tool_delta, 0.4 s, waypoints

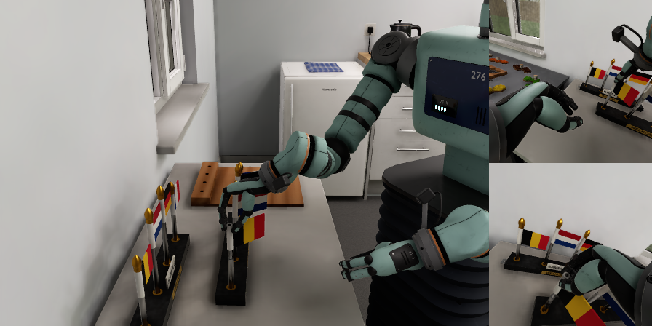R -34 427 710, -29 92 -25, -86 -14 49, 5, tips 12 28 104, 20 46 105, 5 44 105. L 179 443 609, -53 57 63, 76 0 65, 13, tips 12 -26 105, 18 -52 105, 4 -52 105. Base. Camera 589, 0 38 92, 100 1 0

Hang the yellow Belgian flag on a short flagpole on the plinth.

R492497519500500500495t500509497i498496499m500494496 L500500500500500500499t500499500m500500500 B500500500
